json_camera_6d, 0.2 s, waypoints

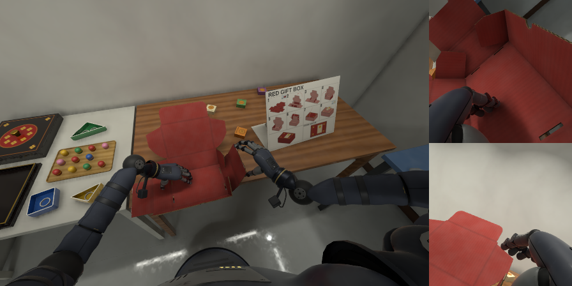R 104 65 633, -60 6 80, -28 -95 -14, 96, tips 14 -12 123, 21 106 124, 4 107 125, -13 107 122, -28 104 102. L -166 183 739, 3 60 80, -97 21 -12, 96, tips 15 13 122, 21 -106 124, 4 -106 125, -13 -107 122, -28 -104 102. Base. Head -9 52. Camera 1487, 0 -62 -78
{"right": {"position": [0.104, 0.065, 0.633], "rotation": [-0.748, 0.311, -0.587, -0.285, -0.948, -0.140], "gripper": 0.096, "thumb": [0.014, -0.012, 0.123], "index": [0.021, 0.106, 0.124], "middle": [0.004, 0.107, 0.125], "ring": [-0.013, 0.107, 0.122], "little": [-0.028, 0.104, 0.102]}, "left": {"position": [-0.166, 0.183, 0.739], "rotation": [0.242, 0.771, -0.590, -0.970, 0.209, -0.124], "gripper": 0.096, "thumb": [0.015, 0.013, 0.122], "index": [0.021, -0.106, 0.124], "middle": [0.004, -0.106, 0.125], "ring": [-0.013, -0.107, 0.122], "little": [-0.028, -0.104, 0.102]}, "base": [0.000, 0.000, 0.000], "head": [-0.150, 0.901]}

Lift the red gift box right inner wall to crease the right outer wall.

{"right": {"position": [0.068, 0.064, 0.625], "rotation": [-0.735, 0.280, -0.618, -0.290, -0.953, -0.087], "gripper": 0.096, "thumb": [0.014, -0.010, 0.123], "index": [0.021, 0.106, 0.124], "middle": [0.004, 0.107, 0.125], "ring": [-0.013, 0.107, 0.122], "little": [-0.028, 0.104, 0.102]}, "left": {"position": [-0.166, 0.194, 0.749], "rotation": [0.233, 0.763, -0.603, -0.972, 0.194, -0.130], "gripper": 0.089, "thumb": [0.012, 0.008, 0.123], "index": [0.021, -0.105, 0.125], "middle": [0.005, -0.106, 0.127], "ring": [-0.013, -0.107, 0.122], "little": [-0.028, -0.104, 0.102]}, "base": [0.000, 0.000, 0.000], "head": [-0.147, 0.901]}
